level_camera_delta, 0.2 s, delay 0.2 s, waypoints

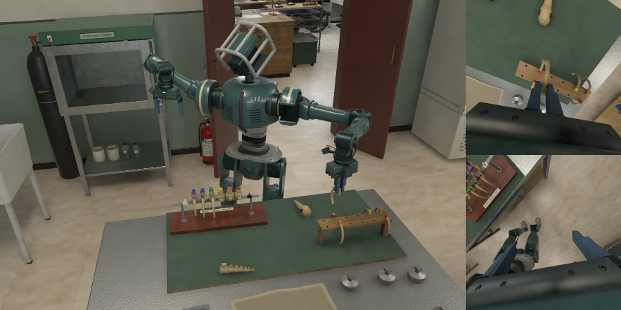R -315 664 1608, 0 100 0, -93 0 36, 110. L 381 833 1198, 0 100 -1, 93 0 36, 11. Base. Camera 1079, -2 49 87, 100 3 0

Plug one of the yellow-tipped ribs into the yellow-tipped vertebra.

R500500500 L389489522499424501489 B500500500
